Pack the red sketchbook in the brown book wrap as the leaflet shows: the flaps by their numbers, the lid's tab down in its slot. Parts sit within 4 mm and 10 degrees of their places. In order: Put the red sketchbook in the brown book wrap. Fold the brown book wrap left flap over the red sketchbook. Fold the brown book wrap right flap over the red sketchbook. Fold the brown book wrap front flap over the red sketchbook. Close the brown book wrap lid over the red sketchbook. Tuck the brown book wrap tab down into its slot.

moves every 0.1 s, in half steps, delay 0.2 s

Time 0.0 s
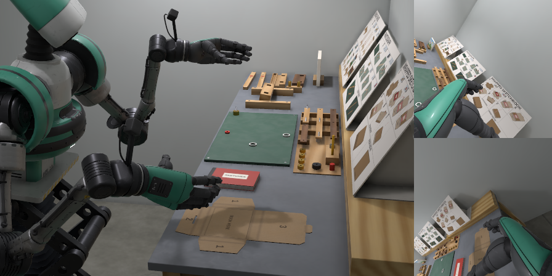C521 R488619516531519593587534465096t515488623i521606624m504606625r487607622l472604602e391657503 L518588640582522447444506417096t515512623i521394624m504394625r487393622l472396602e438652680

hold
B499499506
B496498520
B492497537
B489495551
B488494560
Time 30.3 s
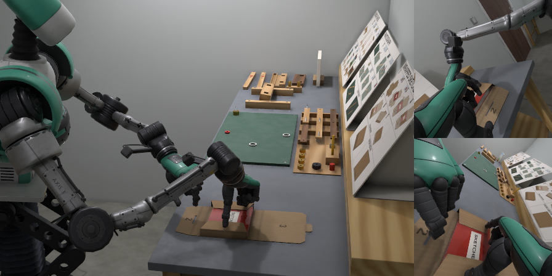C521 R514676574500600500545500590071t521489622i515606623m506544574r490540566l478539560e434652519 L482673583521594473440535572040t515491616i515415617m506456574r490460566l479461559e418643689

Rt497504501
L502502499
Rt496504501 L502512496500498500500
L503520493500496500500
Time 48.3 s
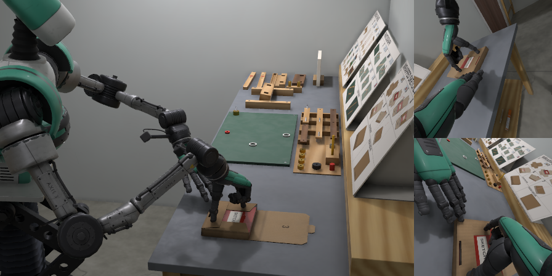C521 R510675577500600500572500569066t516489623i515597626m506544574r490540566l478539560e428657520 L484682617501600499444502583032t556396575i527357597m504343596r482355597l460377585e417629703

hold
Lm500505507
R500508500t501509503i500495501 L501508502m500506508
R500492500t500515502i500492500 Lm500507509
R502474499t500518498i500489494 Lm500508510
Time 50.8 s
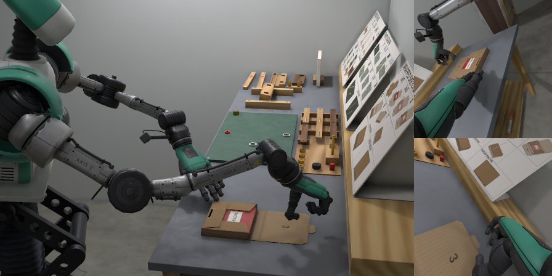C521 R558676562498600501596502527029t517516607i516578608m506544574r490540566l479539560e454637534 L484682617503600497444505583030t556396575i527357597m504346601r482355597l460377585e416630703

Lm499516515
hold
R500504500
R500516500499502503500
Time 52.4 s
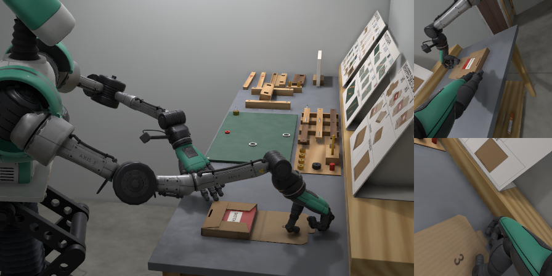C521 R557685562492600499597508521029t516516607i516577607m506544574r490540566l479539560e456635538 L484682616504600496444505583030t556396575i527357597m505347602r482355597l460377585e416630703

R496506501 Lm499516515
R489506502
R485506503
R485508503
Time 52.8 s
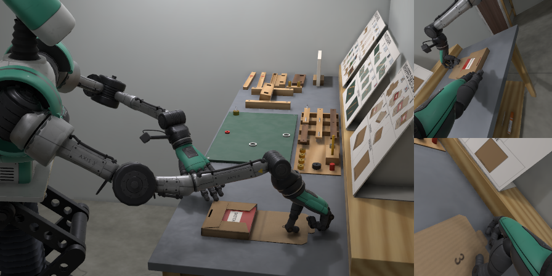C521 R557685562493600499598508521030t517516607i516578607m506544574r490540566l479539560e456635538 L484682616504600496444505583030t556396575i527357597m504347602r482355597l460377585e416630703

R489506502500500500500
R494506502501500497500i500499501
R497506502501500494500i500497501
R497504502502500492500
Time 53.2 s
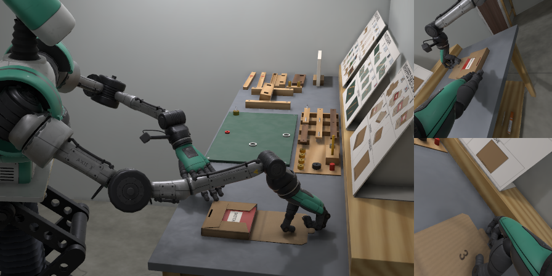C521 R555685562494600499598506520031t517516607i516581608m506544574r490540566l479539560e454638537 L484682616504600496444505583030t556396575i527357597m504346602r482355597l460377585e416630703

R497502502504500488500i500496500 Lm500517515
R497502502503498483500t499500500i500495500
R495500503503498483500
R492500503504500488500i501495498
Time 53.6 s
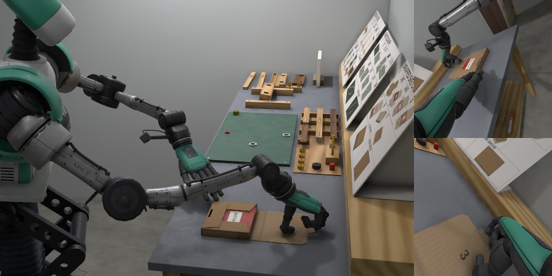C521 R555684562502600501598498520030t516516607i515580609m506544574r490540566l479539560e450642535 L484682616504600496444505583030t556396575i527357597m504347602r482355597l460377585e416630703

R491500504503500491500t500499500i501494498
R489498505i501494497
R485496506 Lm499516514
R483498507499498503500i501493497 Lm499515514
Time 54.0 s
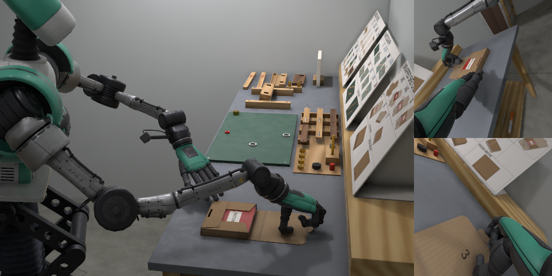C521 R554684563511599503597488520030t516517607i515580609m506544574r490540566l479539560e446647532 L485682617504600496444505583029t556396575i527357597m505347602r482355597l460377585e416629703

R482504505498498508500
R482506505496500512500
R488508503497500514500i500498500
R492508503497500514500
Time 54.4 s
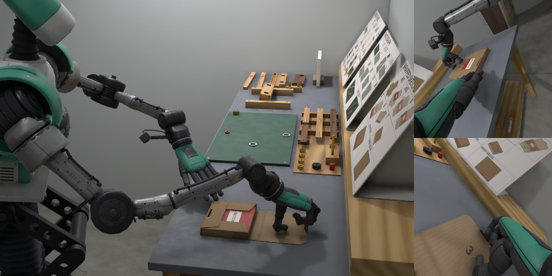C521 R550683564508600502598492520028t516516607i516575606m506544574r490540566l479539560e444648531 L484682617504600496444505583030t556396575i527357597m505347602r482355597l460377585e416630703

R496506501497500509500i500501501
R500504500
Ri499502501
Ri499503502
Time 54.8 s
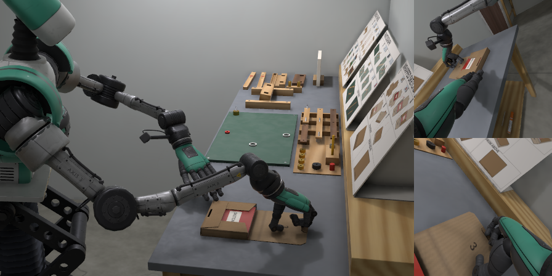C521 R548684564501600500598499520028t516516607i517574606m506544574r490540566l479539560e446647533 L484682617504600496444505583030t556396575i527357597m505347602r482355597l460377585e416629703

Rt500502500i499499502 Lm499515514
R507500503501504502500t501507499i501493501
R515496504501510502500t501512499i501488500
R521496505500514500500t501512500
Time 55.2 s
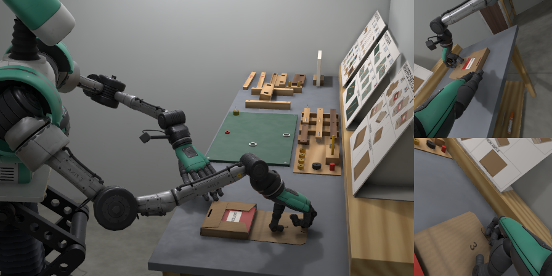C521 R548684564500600500598499520027t516517607i516574608m506544574r490540566l479539560e446647533 L484682617504600496444505583030t556396575i527357597m505347602r482355597l460377585e416629703

R522498504498516501500t501508500i501495500
R524502503499516503500i500498500
R526502502499516503500t500499500
R523502501499516503500t500497499i501496499m500500499r500500499l500500499e520478508
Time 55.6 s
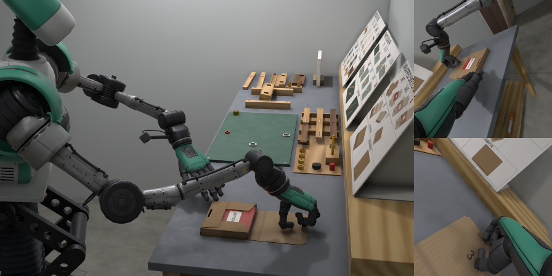C521 R552683565499600500600501510009t517530607i518563607m506544574r490540566l479539560e449644536 L484682617504600496444505583030t556396575i527357597m504347602r482355597l460377585e416630703

R518500502501516502500t500499499i501495499m500500497r500500498l500500498e518478502
R514502500500514500500t500501499r500500497l501500497
R510502500498510501500t500503499i500497499m500500497r500500497
R507504500499506503500t500500501i499504501m500500503r500500502l500500502 Lm498515514
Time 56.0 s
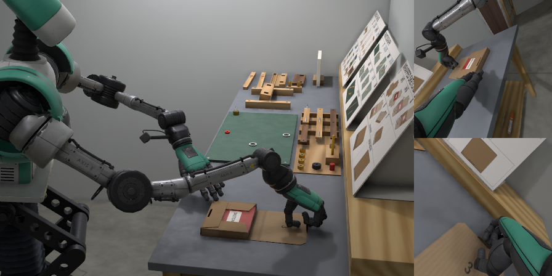C521 R557684565497600501600503498008t517528606i519559607m506544572r490540565l478539558e453640538 L484682617504600496444505583030t556396575i527357597m505347602r482355597l460377585e416630703

Rt500502501m500500502r500500502l500500502
R504504499499500503500
Rm500500501r500500501l500500501
R503502501501500502500
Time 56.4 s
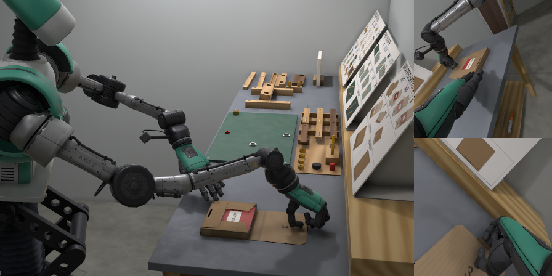C521 R557684565496600501600504494007t517531606i518562607m506543573r490540565l479539559e455637540 L484682617504600496444505583030t556396575i527357597m504347602r482355597l460377585e416630703

R502502499
Lm499515514
hold
hold
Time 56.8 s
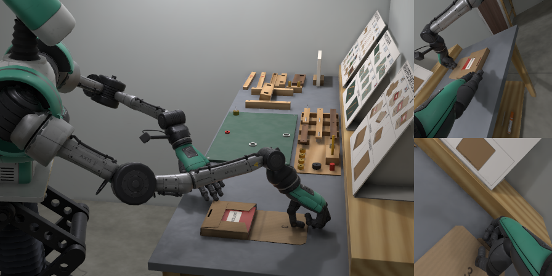C521 R558685565495600501600505494006t517532606i518563608m506543574r490540566l478539560e455636541 L484682617504600496444505583030t556396575i527357597m504347602r482355597l460377585e416630703

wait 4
Rt500504500i500496500
R503502501t500505500
Ri500495500
Ri500495500
R500502500i500495500
Rt500501500i501495500
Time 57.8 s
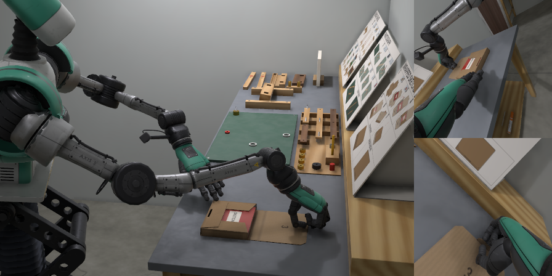C521 R558685565495600501600505494000t517536606i518559608m506543574r490540566l478539560e455636541 L484682617504600496444505583030t556396575i527357597m504347602r482355597l460377585e416630703

Rt500502500i501495500
Rt500503500i500499500
Rt500504500i500501500
Rt500502498i500497498
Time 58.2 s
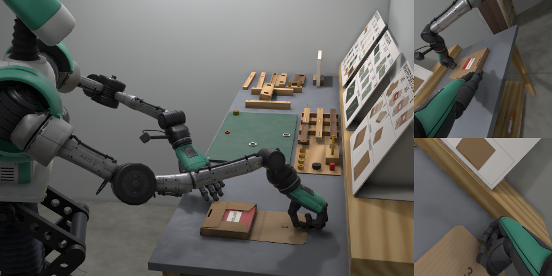C521 R558685565495600501600505494000t517537606i519554608m506543574r490540566l478539560e455636541 L484682617504600496444505583030t556396575i527357597m504347602r482355597l460377585e416630703

Rt501505496i502492495m500500497r500501498l501500498
Rt501508494i502488493r500500497
Rm500500497l501500497
Ri501488493m500500497r500500497
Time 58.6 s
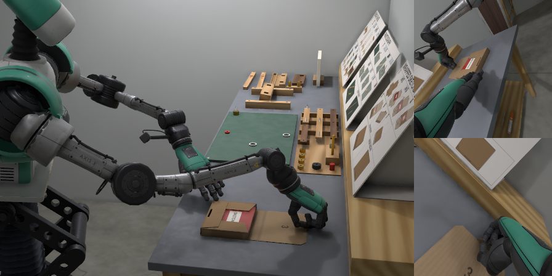C521 R558685565495600501600505494000t517539606i519553608m506543573r490540566l479539559e455636541 L484682617504600496444505583030t556396575i527357597m504347602r482355597l460377585e416630703

Rm500500497r500500497l501500497
Rt501509495m500500497r500500497
Ri502489493m500500497r500500497l500500498 Lm499515514
R500498500499498498500m500500497r500500497l500500498
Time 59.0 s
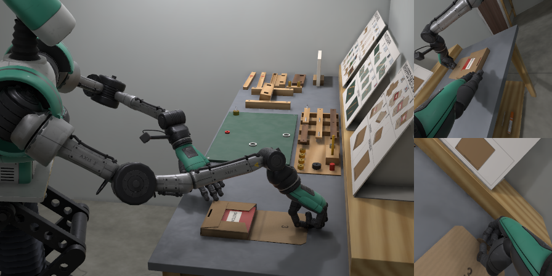C521 R558685565495600501600505494000t517539606i519553608m506544569r490540562l479539556e455636541 L484682617504600496444505583030t556396575i527357597m504347602r482355597l460377585e416630703

R500488500500498493500
R498478501500500486500m500500497r500501498l500501498
R496466501500500478500
R489460502498500472500
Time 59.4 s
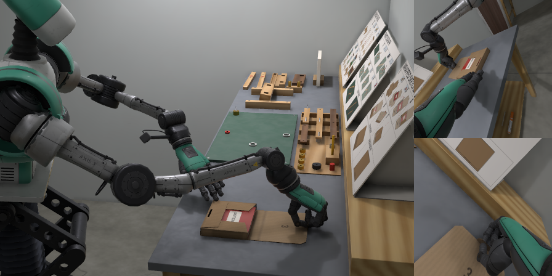C521 R558684565497600501600503495000t517539606i519553608m507544566r491540558l479539553e455637540 L484682617504600496444505583030t556396575i527357597m504347602r482355597l460377585e416630703

R485454503499500470500m500501499r499501499l500501499
R479450505498500468500
R471448507499498467500
R465448509499498467500r500502499l500501499
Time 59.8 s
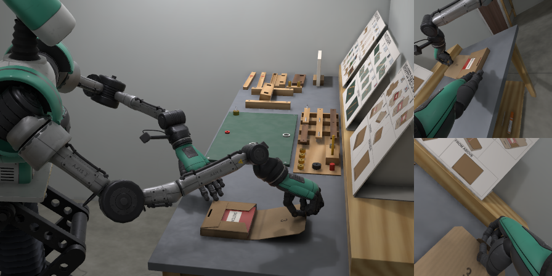C521 R557675565517599500598483494000t518539606i519553608m507544563r490541557l479541552e448645535 L484682617504600496444505583030t556396575i527357597m504347602r482355597l460377585e416630703

R461452510498500468500
R455456511498500468500
R449458513500500468500
R446464513500498468500
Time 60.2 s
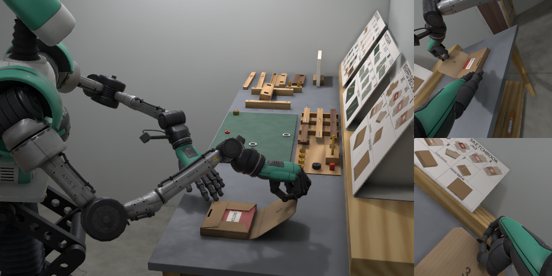C521 R551663566541591498591459494000t518539606i519553608m507545563r490543556l478542551e438653529 L484682617504600496444505583030t556396575i527357597m504347602r482355597l460377585e416630703

R444472514498498468500
R446478513498500468500e439526486
R450486512499500467500e438522491
R461492510498500472500e447518497
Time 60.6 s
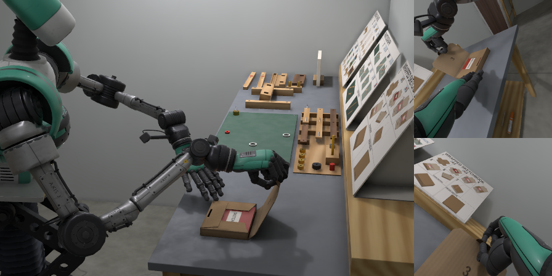C521 R540654569562579497579438495000t518539606i519553608m507545563r490543556l478542551e426660525 L484682617504600496444505583030t556396575i527357597m504347602r482355597l460377585e416630703

R479496505500500486500
R496500501499500496500
hold
R503502501
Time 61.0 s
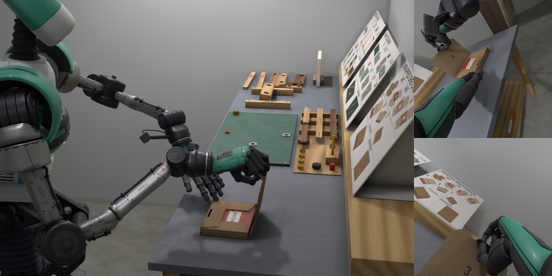C521 R532651571575566496566425496000t518539606i519552608m507545563r490543556l478542551e415663524 L484682617504600496444505583030t556396575i527357597m504347602r482355597l460377585e416630703

Rt501508496i502490494 Lm499514513
Rt501502503i500499505m500498507r500499502
Rt500484516i497521517m499500529r500492516l502494507
Rt498463519i498541517m497528555r498508551l503495532
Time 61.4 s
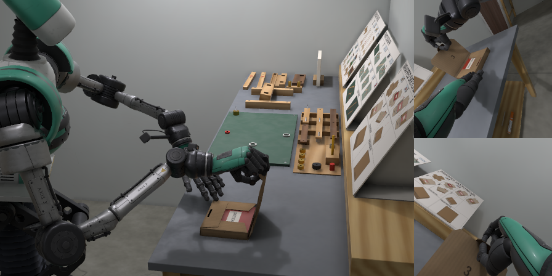C521 R532651571575565496565424496000t518539606i519552608m507544563r490543556l478542551e415663525 L484682617504600496444505583030t556396575i527357597m504347602r482355597l460377585e416630703

Rt498453512i500546509m496553553r496550564l499520554
Rt498467503i501532500m497560532r496568547l491559547
Rt499483498i504514498m500539508r499552516l489564522
Rt499493499i504506499m501518500l495540500
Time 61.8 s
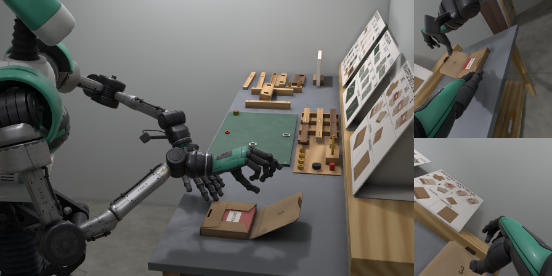C521 R532651571575566496566425496072t516500625i517596627m503578623r487564618l479544596e415663524 L484682617504600496444505583030t556396575i527357597m504347602r482355597l460377585e416630703

Rt499495499i503503499r501510498l500516494
R508502497501502504500t499508501i501497501m501495500r500499499l502492503
R528504491501506516500t500515501i500491501m500488500r500492499l501492503
R545506489502508528500t500511501i500490500m500488500r500489500l500491504
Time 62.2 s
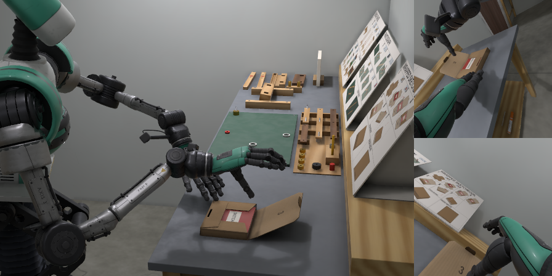C521 R532651571575566496566425496096t515488623i521603625m504606625r488603622l472600605e415663524 L484682617504600496444505583030t556396575i527357597m504347602r482355597l460377585e416630703

R550508488504508534500t500510500m500488500r500488500l500492501
R545510489504508534500t500511500i500497498m500488500r500488500l500488500
R538510491504506534500t500511500i500494499m500488500r500488500l500488500
R530510491504504534500t500510500i500489500m500488500r500488500l500496500
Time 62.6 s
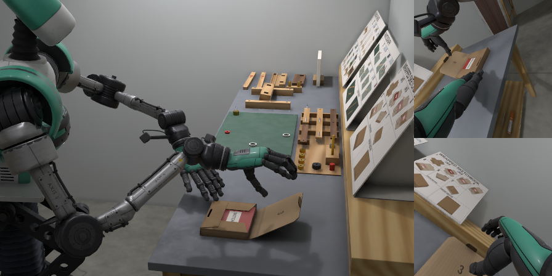C521 R540653568560580493579440490072t515504625i521592626m504590625r487589622l473586610e425661528 L484682617504600496444505583030t556396575i527357597m504347602r482355597l460377585e416630703

R529510493504502534500t500510500i500489500m500488500r500490500l500496500
R528512495504500534500t500508500i500489500m500495500r500495500
R530512494505500535500t500502500i500490500m500496500r500497500e552462516
R528514495505500535500t500503500i500495500e551458511
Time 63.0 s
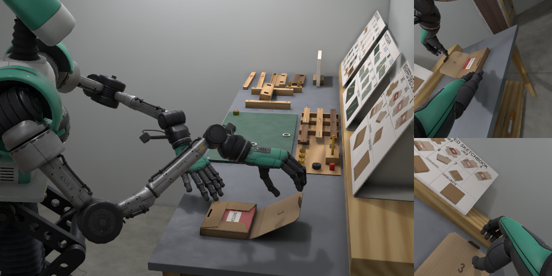C521 R546656567538592495591461487046t515517625i521581626m504575625r488575622l472577609e436655533 L484682617504600496444505583030t556396575i527357597m504347602r482355597l460377585e416630703

R524516496505500533500t500501500i500499500m500499500e549454505
R519518497504500531500t500508498i500498499m500497499e544454501
R517520496504500531500t500501500i500498500m500499500e541454506
R513524498505500533500e540452509
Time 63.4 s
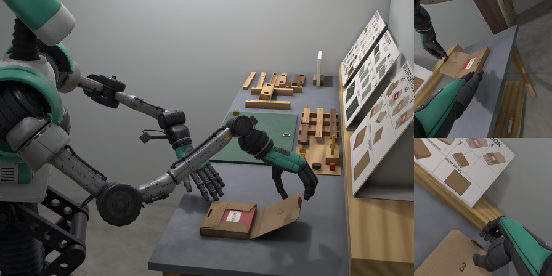C521 R550660566514599499598486486038t515520625i521574626m504573625r488573622l472575609e447646536 L484682617504600496444505583030t556396575i527357597m504347602r482355597l460377585e416630703

R512526499505500533500e538450510
R511528498504500531500t500499500
R507530500503500529500
R503526501502500525500
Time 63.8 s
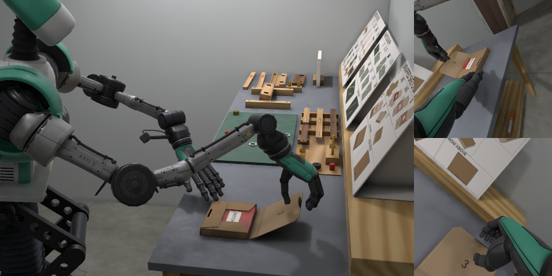C521 R552665566489599502598511486036t515521625i521572626m504572625r488573622l472575609e456636537 L484682617504600496444505583030t556396575i527357597m504347602r482355597l460377585e416630703

R501514502503500515500
R502504499501500504500
hold
hold
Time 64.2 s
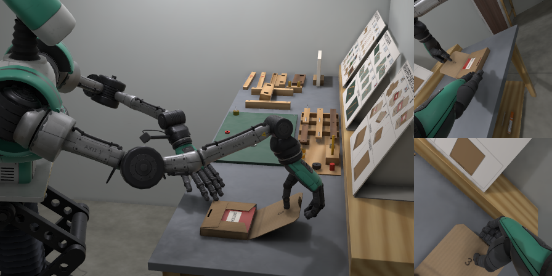C521 R551669566474596505595526486036t515521624i521572626m504572625r488573622l472575609e460627542 L484682617504600496444505583030t556396575i527357597m504347602r482355597l460377585e416630703

R492496503
R480488506
R467470508
R455452509e489518466
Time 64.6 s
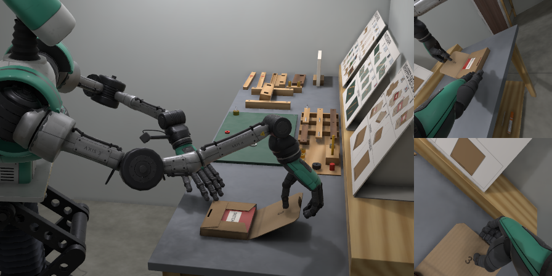C521 R550668566475597504596526486036t515521624i521572626m504572625r488573622l472575609e460628542 L484682617504600496444505583030t556396575i527357597m504347602r482355597l460377585e416630703

R447448512501500497500e486520461 Lm499514514
R441454513500500493500e479528469
R434462516498500489500
R427470518498500487500 Lm499513513
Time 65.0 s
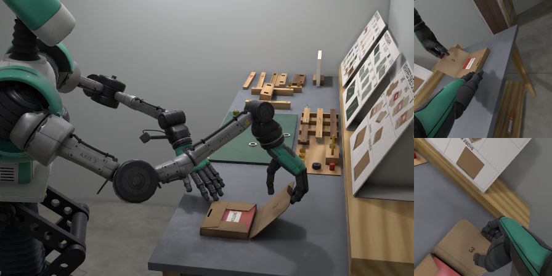C521 R540658568477597504596523486036t515521624i521573626m504572625r488573622l472575609e457633536 L484682617504600496444505583030t556396575i527357597m504346602r482355597l460377585e416630703

R419484519498498482500 Lm499514513
R413496521498498479500
R414506520498500479500
R420516518497500481500
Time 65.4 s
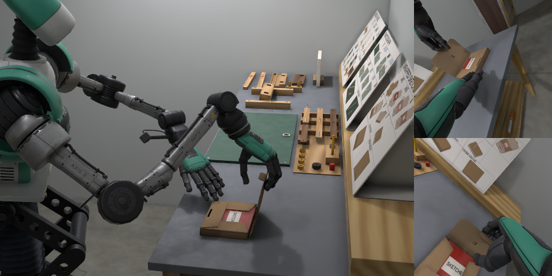C521 R524653572490600502599510486036t515521624i521573626m504572625r488573622l472575609e449643530 L484682617504600496444505583030t556396575i527357597m504346602r482355597l460377585e416629703

R426528519498500482500
R432536517499500484500i501499499
R441542516498500487500e442534482
R451546514498500489500
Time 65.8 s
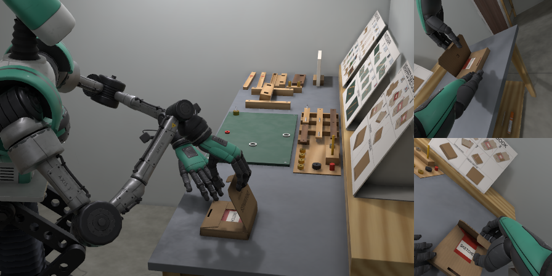C521 R508656576506600500599494486037t515521624i521573626m504572625r488573622l472575609e437652524 L484682617504600496444505583030t556396575i527357597m504346602r482355597l460377585e416629703

R465542509499500491500i500498500
R477536506500500493500
R488532503499500496500i499500501
R492526503
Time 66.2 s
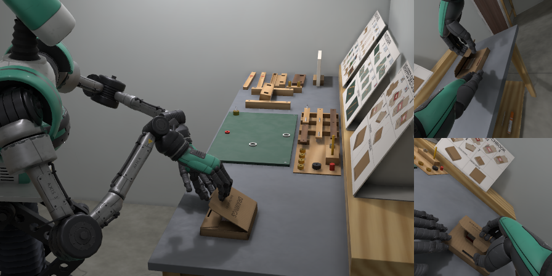C521 R499665578515599498598485486036t515521624i522572625m504573626r488573622l472575609e425658519 L484682617504600496444505583030t556396575i527357597m504346602r482355597l460377585e416630703

R498514501499500498500 Lm499514512
R501506502
hold
Lm499515513
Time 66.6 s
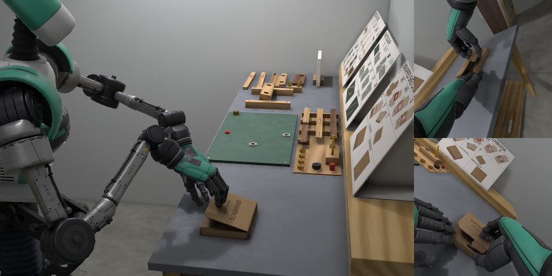C521 R497669579517598498597482486036t515521624i521572626m504573625r488573622l472575609e421659518 L484682617504600496444505583030t556396575i527357597m504347602r482355597l460377585e416630703

R502502499 Lm499515514
R505504494501500504500
R510506490501500509500 Lm500516514
R514506488502500511500 Lm500515514
R514506488501500509500
